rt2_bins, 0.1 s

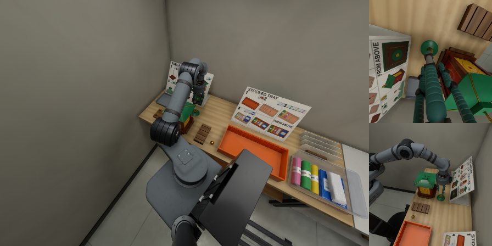R 385 -477 135, 0 0 -100, -95 32 0, 46. Camera -13 116 881, 37 -42 -83, -75 -67 0

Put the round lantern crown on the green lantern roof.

0 128 128 115 128 128 128 163
